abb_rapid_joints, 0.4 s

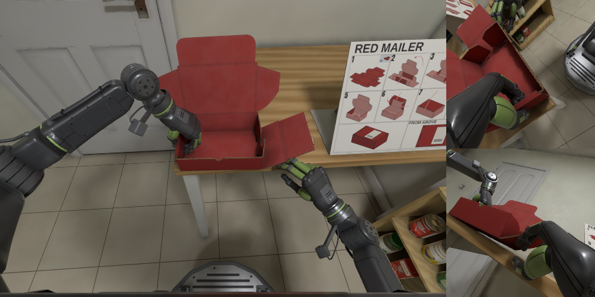R joints -23 20 3 106 138 -41 -116, 388 -171 806, 70 58 -42, 33 26 91, 21, tips 16 34 121, 23 72 124, 6 68 123, -10 40 63, -21 40 57. L joints 58 35 -60 95 81 -83 -41, 453 112 836, 1 21 -98, 4 98 21, 4, tips 15 -34 124, 22 -53 123, 5 -53 122, -10 -43 56, -22 -42 51. Torso joints 373. Base. Head 0 54. Camera 90 -1 1332, 59 0 -81, 0 -100 0
T_ROB_R: MoveAbsJ [-23.2,20.5,2.7,106.0,137.6,-40.7,-115.5], vmax, fine, tool0;
T_ROB_R: g_MoveTo 20.7;
T_ROB_R: Set_thumb [16.4,34.2,121.0];
T_ROB_R: Set_index [23.0,71.7,124.3];
T_ROB_R: Set_middle [6.4,68.1,122.8];
T_ROB_R: Set_ring [-9.9,39.9,63.2];
T_ROB_R: Set_little [-21.2,39.6,56.8];
T_ROB_L: MoveAbsJ [58.1,34.7,-59.9,95.1,80.9,-82.8,-40.7], vmax, fine, tool0;
T_ROB_L: g_MoveTo 3.8;
T_ROB_L: Set_thumb [15.0,-34.0,123.7];
T_ROB_L: Set_index [22.0,-52.6,123.1];
T_ROB_L: Set_middle [4.7,-53.0,121.7];
T_ROB_L: Set_ring [-9.8,-43.1,55.8];
T_ROB_L: Set_little [-22.2,-41.8,50.7];
Set_torso [373.0];
Set_base [0.0,0.0,0.0];
Set_head [0.0,54.1];

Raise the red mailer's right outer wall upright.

T_ROB_R: MoveAbsJ [-12.0,35.9,-6.0,104.0,136.7,-44.1,-101.9], vmax, fine, tool0;
T_ROB_R: g_MoveTo 38.9;
T_ROB_R: Set_thumb [15.1,21.4,124.1];
T_ROB_R: Set_index [23.8,72.9,125.3];
T_ROB_R: Set_middle [6.6,74.8,125.4];
T_ROB_R: Set_ring [-9.9,40.0,65.6];
T_ROB_R: Set_little [-21.5,39.1,59.3];
T_ROB_L: MoveAbsJ [57.3,34.5,-60.6,94.4,80.2,-82.3,-41.2], vmax, fine, tool0;
T_ROB_L: g_MoveTo 0.5;
T_ROB_L: Set_thumb [19.6,-69.0,106.5];
T_ROB_L: Set_index [20.5,-41.6,118.2];
T_ROB_L: Set_middle [5.2,-44.7,117.3];
T_ROB_L: Set_ring [-10.1,-42.7,56.4];
T_ROB_L: Set_little [-21.9,-41.9,50.5];
